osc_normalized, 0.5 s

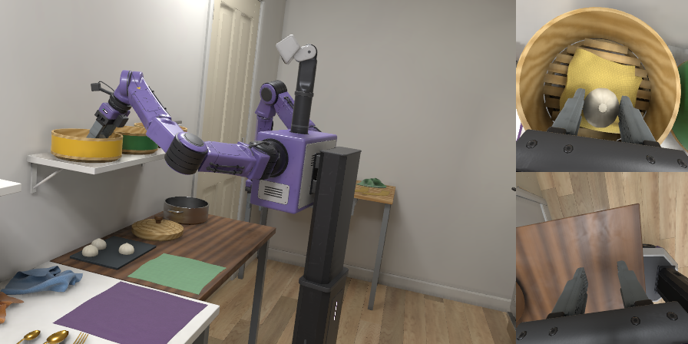R 362 -362 907, 2 -9 -100, -99 -17 0, 44. L 537 446 1236, 52 8 -85, 16 -99 1, 49. Base. Camera -567 1549 1457, 43 -88 -18, -88 -45 11

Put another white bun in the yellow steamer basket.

[0.000, 0.000, 0.000, 0.000, 0.000, 0.000, 0.06, -0.001, 0.000, -0.068, 0.004, 0.013, 0.000, -0.03, 0.000, 0.000, 0.000]
